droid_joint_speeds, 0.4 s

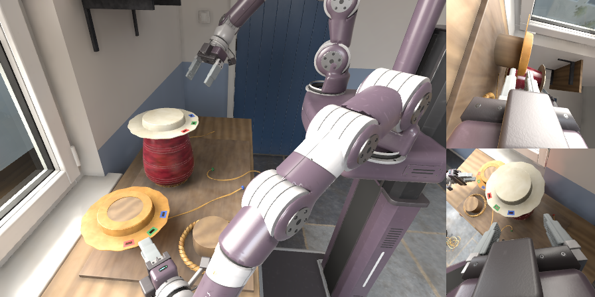R joints 20 4 42 89 61 45 -112, 506 -198 358, 44 50 -74, 74 -67 -1, 94. L joints 40 103 3 45 -91 -86 119, 557 317 98, 65 -76 -7, 5 -5 100, 22. Torso joints 805. Base. Camera 358 675 616, 5 -85 -53, -100 -8 2

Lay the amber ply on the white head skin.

[0.00, 0.00, 0.00, 0.00, 0.00, 0.00, 0.00, 0.00, -0.15, 0.14, -0.05, -0.14, 0.18, 0.04, 0.05, 0.76, 0.000, 0.000, 0.000, 0.000]
